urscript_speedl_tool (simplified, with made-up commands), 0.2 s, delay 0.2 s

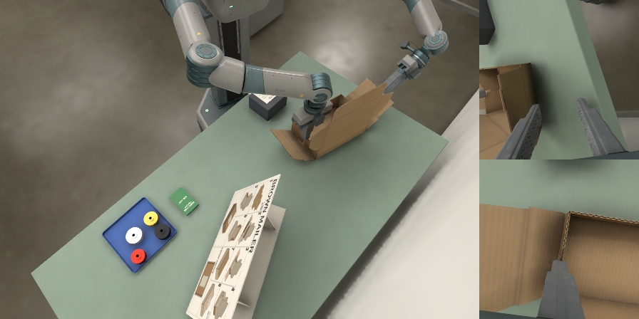R 205 928 588, 1 100 0, 86 0 51, 0. L 525 952 788, -65 66 -38, 57 75 34, 55. Base. Camera 1000, -4 88 47, 100 5 0

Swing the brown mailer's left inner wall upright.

right: speedl(in_tool([0.000, 0.000, 0.000, 0.00, 0.00, 0.00]), a=5)
right: rq_move(255)
left: speedl(in_tool([0.001, -0.175, 0.114, -0.28, 0.01, -0.02]), a=5)
left: rq_move(145)
set_base([0.000, 0.000, 0.00])
